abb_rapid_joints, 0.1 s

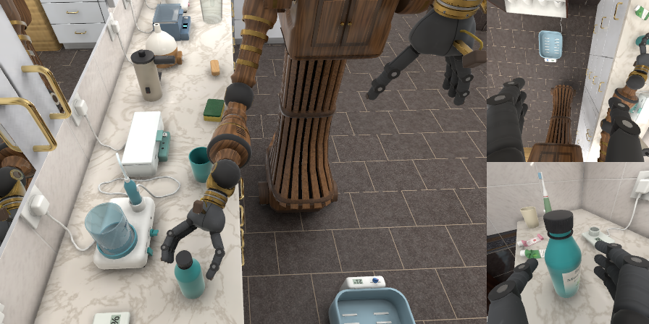R joints 31 16 68 -19 -32 123, 813 -472 964, 87 -39 -31, -40 -92 3, 90, tips 0 -58 146, 23 50 147, 0 50 147, -23 50 147. L joints 111 -22 5 9 -115 114, 664 -27 1326, 0 0 -100, 0 -100 0, 126, tips 0 76 145, 23 -74 147, 0 -74 147, -23 -74 147. Torso joints 781. Camera 1140 -356 1699, -65 2 -76, 4 100 0
T_ROB_R: MoveAbsJ [30.6,16.3,67.6,-19.1,-32.3,123.1], vmax, fine, tool0;
T_ROB_R: g_MoveTo 90.4;
T_ROB_R: Set_thumb [0.0,-58.0,145.5];
T_ROB_R: Set_index [23.0,50.3,146.8];
T_ROB_R: Set_middle [0.0,50.1,146.7];
T_ROB_R: Set_ring [-23.0,50.2,146.7];
T_ROB_L: MoveAbsJ [111.4,-22.0,5.2,8.7,-114.7,114.4], vmax, fine, tool0;
T_ROB_L: g_MoveTo 126.1;
T_ROB_L: Set_thumb [0.0,75.7,144.9];
T_ROB_L: Set_index [23.0,-74.1,146.5];
T_ROB_L: Set_middle [0.0,-74.1,146.5];
T_ROB_L: Set_ring [-23.0,-74.1,146.5];
Set_torso [780.8];

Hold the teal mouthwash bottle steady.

T_ROB_R: MoveAbsJ [29.3,15.1,63.7,-32.9,-24.2,137.0], vmax, fine, tool0;
T_ROB_R: g_MoveTo 79.7;
T_ROB_R: Set_thumb [0.0,-50.0,145.5];
T_ROB_R: Set_index [23.0,46.3,146.9];
T_ROB_R: Set_middle [0.0,45.1,146.7];
T_ROB_R: Set_ring [-23.0,45.2,146.7];
T_ROB_L: MoveAbsJ [112.4,-22.1,3.4,9.0,-113.8,114.4], vmax, fine, tool0;
